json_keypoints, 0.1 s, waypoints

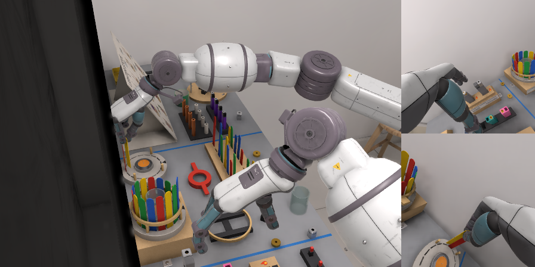R 1010 -610 167, 16 -12 -98, 97 20 13, 0, tips 21 46 153, 25 63 155, 9 55 78. L 858 -54 331, 0 0 -100, -100 0 0, 119, tips 22 14 152, 30 -130 154, 6 -130 154. Base. Camera 1068 451 975, -21 -77 -61, -96 27 -1
{"right": {"points": [991.4, -595.7, 285.0, 1000.7, -612.2, 166.0, 1020.1, -608.1, 168.7], "thumb": [21.1, 46.1, 153.1], "index": [25.3, 62.6, 154.5], "middle": [8.8, 55.5, 78.5]}, "left": {"points": [857.9, -53.9, 450.9, 788.4, -54.0, 330.9, 927.4, -53.8, 330.9], "thumb": [21.5, 13.6, 151.9], "index": [29.9, -129.6, 153.6], "middle": [5.8, -130.1, 154.5]}, "base": [0.0, 0.0, 0.000]}

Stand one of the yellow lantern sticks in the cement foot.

{"right": {"points": [996.2, -596.9, 274.9, 1005.4, -613.6, 156.0, 1025.0, -609.5, 158.7], "thumb": [23.1, 59.0, 149.0], "index": [26.4, 53.1, 151.3], "middle": [8.8, 55.5, 79.2]}, "left": {"points": [858.3, -53.9, 450.4, 788.8, -53.9, 330.5, 927.8, -53.8, 330.4]}, "base": [0.1, -0.1, 0.000]}
